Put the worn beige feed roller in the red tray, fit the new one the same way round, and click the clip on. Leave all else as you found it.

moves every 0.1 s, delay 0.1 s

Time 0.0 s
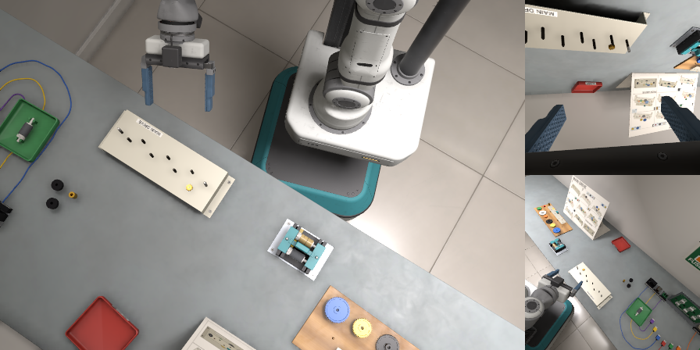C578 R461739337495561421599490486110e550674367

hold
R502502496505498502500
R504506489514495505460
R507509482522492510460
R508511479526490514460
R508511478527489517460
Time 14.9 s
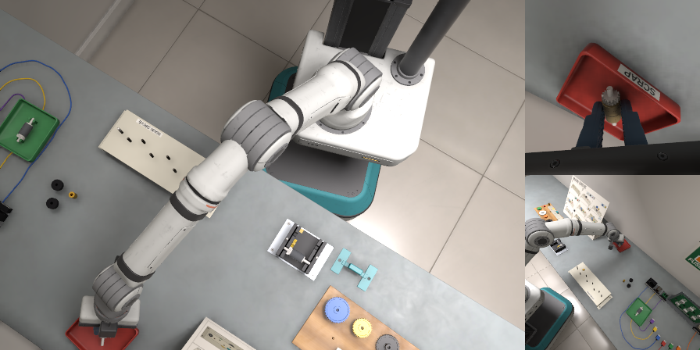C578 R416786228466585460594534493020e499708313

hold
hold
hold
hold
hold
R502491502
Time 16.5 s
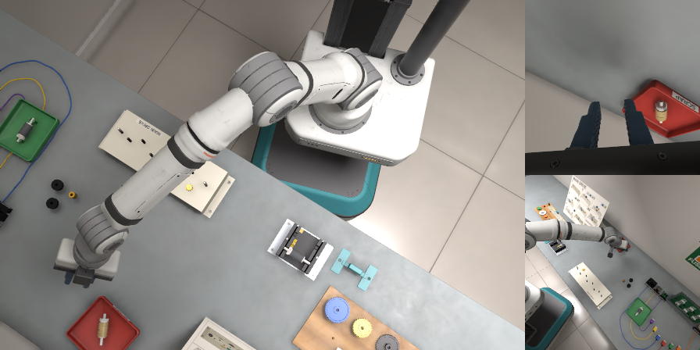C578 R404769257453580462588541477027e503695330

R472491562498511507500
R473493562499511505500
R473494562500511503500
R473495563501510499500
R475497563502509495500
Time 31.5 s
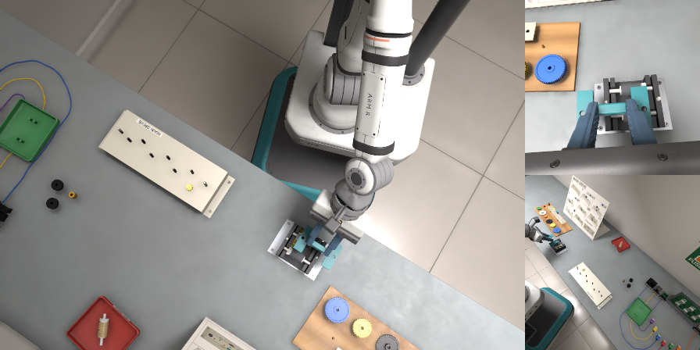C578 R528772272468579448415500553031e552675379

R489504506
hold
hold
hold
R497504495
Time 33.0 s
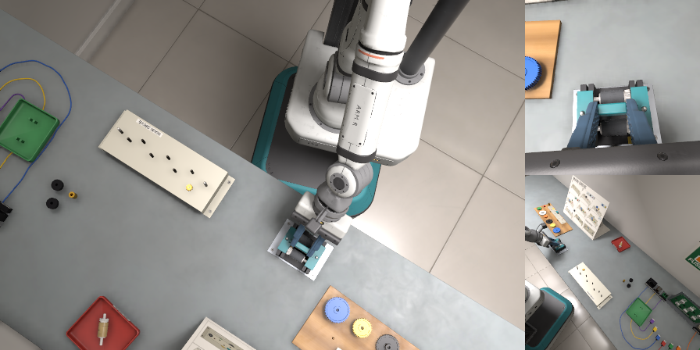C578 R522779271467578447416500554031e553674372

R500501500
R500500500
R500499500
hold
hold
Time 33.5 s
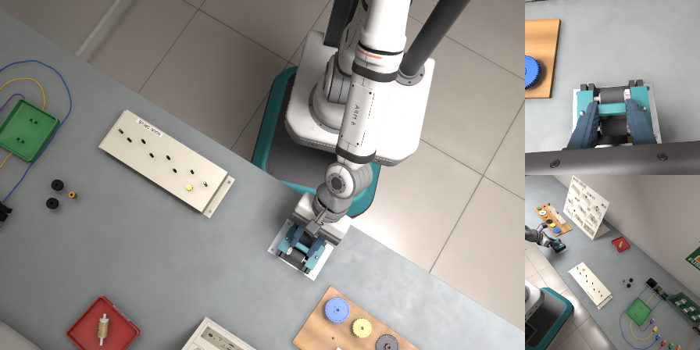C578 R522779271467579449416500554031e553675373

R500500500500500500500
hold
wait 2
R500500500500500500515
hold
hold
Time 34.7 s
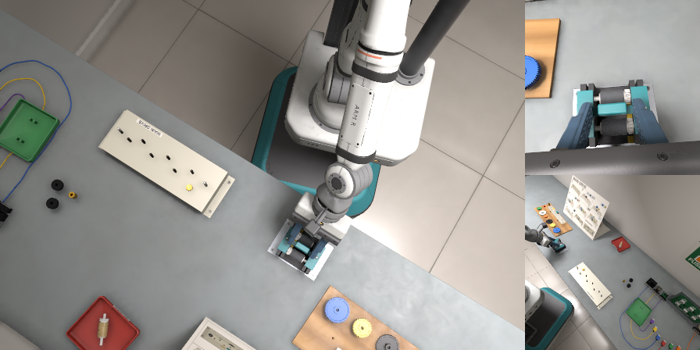C578 R522779271467579449416500554050e553674372

R500483500
R501470502
R503459505
R505453507
R505454508
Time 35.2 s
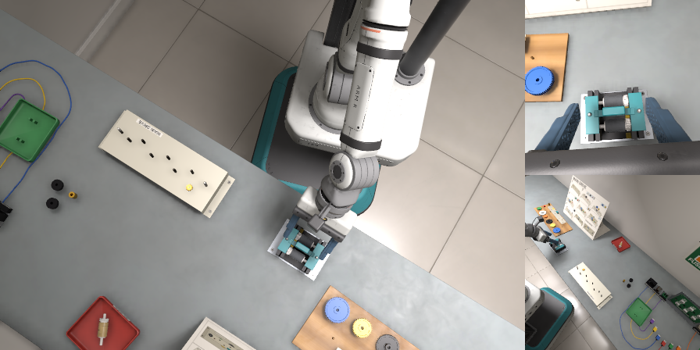C578 R523765273467579449416500554075e554675382

R504464506
R503476504
R501488501
hold
R500500500
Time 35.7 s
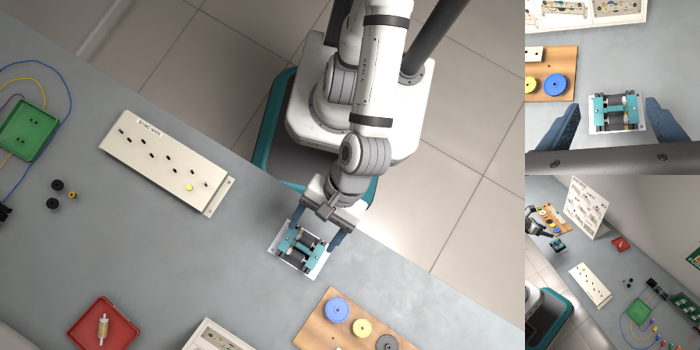C578 R525751275468579449415500553075e555678392

hold
hold
hold
hold
hold
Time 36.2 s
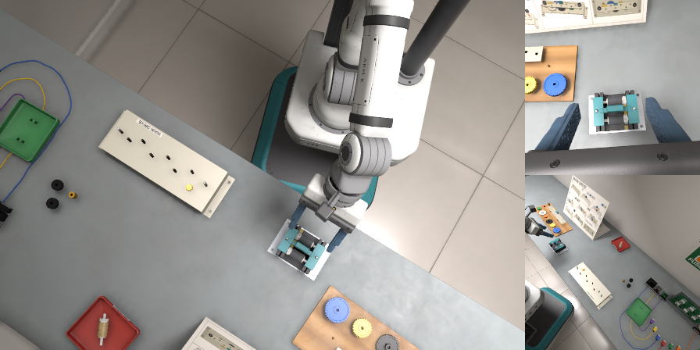C578 R525752275467579449416500554075e555678393

hold
hold
hold
hold
hold
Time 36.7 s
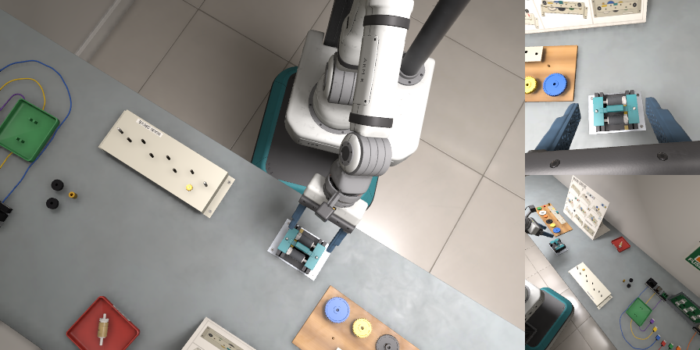C578 R525752275467579449416500554075e555678392

done
